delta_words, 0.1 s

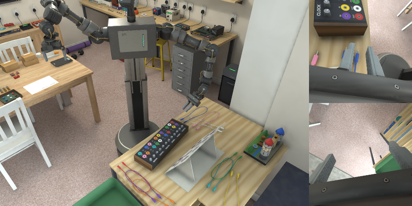R -656 727 1405, 0 100 0, 99 0 11, 110. L 223 1210 1453, -68 58 -45, -57 -4 82, 24. Base. Camera 2115, -1 62 79, 100 2 0

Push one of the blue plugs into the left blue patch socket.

R right 0 L right 4 down 34 away 2 tipnear 2 cw 1 tipright 1
